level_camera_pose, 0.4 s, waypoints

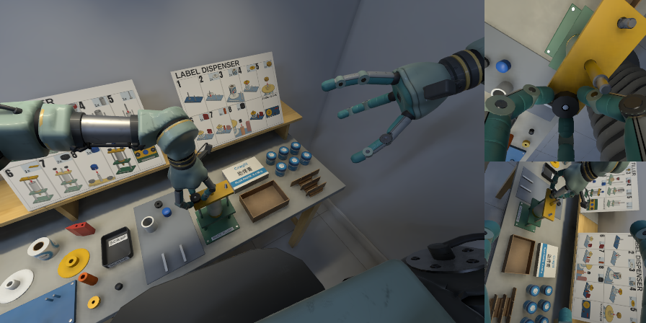R 202 227 325, -79 60 12, -16 -40 90, 142, tips 0 -82 147, 71 41 147, -71 41 147. L -134 478 304, 0 100 0, 100 0 2, 30, tips 0 23 147, 19 -11 146, -21 -11 146. Base. Camera 1499, 0 73 68, 100 0 0
R551557331421560512484460590142t500500500i500500500m500500500 L466619326500600500600500502030t500500500i500500500m500500500 B500500500

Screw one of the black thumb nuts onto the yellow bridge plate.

L466619326500600500600500508012t500496500i497502500m504501500
